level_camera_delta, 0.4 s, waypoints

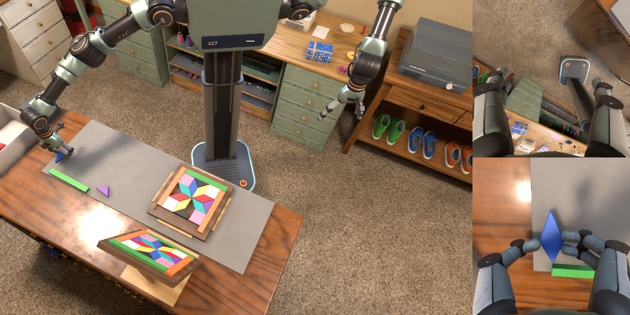R -684 1152 727, 0 100 0, 95 0 -31, 28, tips 0 -24 130, 12 22 131, -12 22 131. L 432 857 745, 0 100 0, -99 0 -16, 126, tips 0 75 145, 12 -74 147, -12 -74 147. Base. Camera 2084, 5 84 54, 100 -6 0

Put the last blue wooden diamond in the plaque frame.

R537468483500500500485t500503499i500497499m500498499 L500500500500500500500 B500500500
